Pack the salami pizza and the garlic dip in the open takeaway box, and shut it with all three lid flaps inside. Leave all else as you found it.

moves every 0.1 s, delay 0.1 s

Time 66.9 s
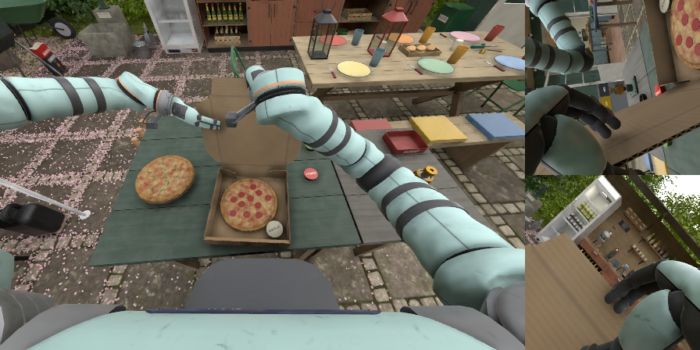C556 R496562354492585553485447583045t513510605i518568605m503568605e565581305 L461591360557566549425517564045t513489605i518432605m503432605e393536294

R514498533505516501500
R508509516503508500500
R503516500
R501516495501501500500
R501511495
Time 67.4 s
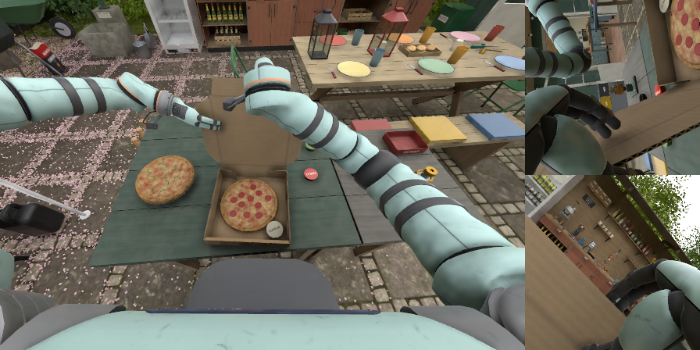C556 R500566365501581558503442581045t513510605i518568605m503568605e563580305 L461591360557566549425517564044t513489605i518432605m503432605e393536293

R501505497
hold
R501499499
hold
Rt500503500i500497500m500497500 Lt500500499
R502497498t500505500i500495500m500495500
Ri500495500m500495500
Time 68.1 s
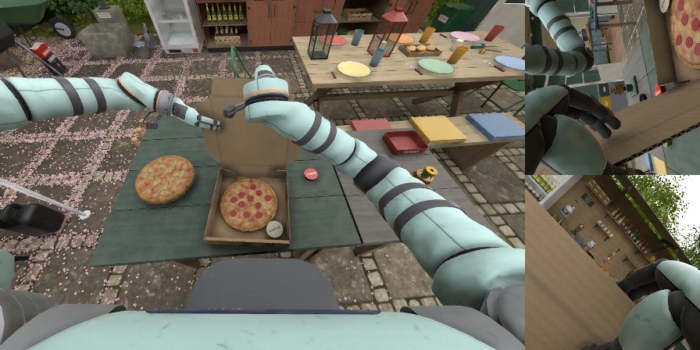C556 R500568364502581558503442581043t513512605i518567605m503567605e564581305 L461591360557566549425517564044t513489604i518432605m503432605e393536294

R502496497t500505500i500495500m500495500
R503496497500500499500t500504500i500495500m500496500 Lt500500501
R502496498t500501500i500499500m500499500
R501496498503500500500t501507499i500495499m500498499
R501498495512500500500t501516496i500489497m500494498e511499500
